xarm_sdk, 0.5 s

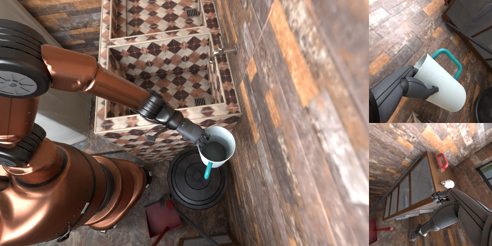R 477 95 563, 0 0 -100, 100 0 0, 81, tips 13 -10 103, 18 89 104, 3 90 105, -11 90 102. L 421 509 380, 37 3 -93, -90 -22 -37, 0, tips 13 -35 104, 17 -48 104, 4 -45 105, -10 -50 101. Camera 500 389 987, -26 23 -94, 78 62 -6
right.set_servo_cartesian([476.8, 94.8, 563.3, -180.0, 0.1, 90.0])
right.set_gripper_position(850)
right.move_thumb(12.5, -10.3, 103.3)
right.move_index(17.8, 89.0, 104.3)
right.move_middle(3.3, 89.6, 105.3)
right.move_ring(-10.6, 89.9, 102.2)
left.set_servo_cartesian([421.3, 509.2, 379.5, -158.2, -3.2, -77.8])
left.set_gripper_position(0)
left.move_thumb(13.4, -35.4, 103.9)
left.move_index(16.7, -47.6, 103.7)
left.move_middle(4.2, -44.6, 104.8)
left.move_ring(-10.5, -49.8, 100.8)

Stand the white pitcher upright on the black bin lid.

right.set_servo_cartesian([476.2, 94.5, 563.7, -180.0, 0.0, 90.0])
left.set_servo_cartesian([472.0, 474.6, 274.0, -157.2, -3.1, -75.5])
left.move_thumb(15.6, -63.4, 87.9)
left.move_index(16.8, -42.3, 102.0)
left.move_middle(4.2, -33.8, 98.5)
left.move_ring(-10.5, -49.6, 100.7)
